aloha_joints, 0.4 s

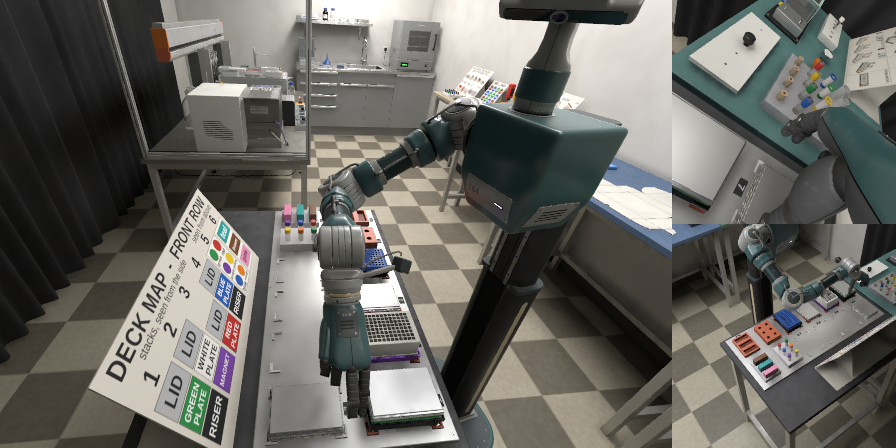R joints 58 8 -69 93 61 -68 -6, 457 204 107, 0 -1 -100, 18 98 -1, 95, tips 15 -8 124, 24 102 125, 7 102 125, -10 40 65, -21 39 57. Torso joints 783. Base. Camera 595 481 613, -27 -79 -55, -96 29 5
[1.004, 0.144, -1.213, 1.618, 1.063, -1.188, -0.098, 0.99, 0.015, -0.008, 0.124, 0.024, 0.102, 0.125, 0.007, 0.102, 0.125, -0.010, 0.040, 0.065, -0.021, 0.039, 0.057, 0.783, 0.000, 0.000, 0.000]

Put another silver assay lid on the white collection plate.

[0.993, 0.112, -1.183, 1.326, 1.158, -1.079, -0.375, 0.99, 0.015, -0.008, 0.124, 0.023, 0.101, 0.125, 0.007, 0.103, 0.125, -0.010, 0.040, 0.066, -0.021, 0.039, 0.059, 0.783, 0.000, 0.000, 0.000]
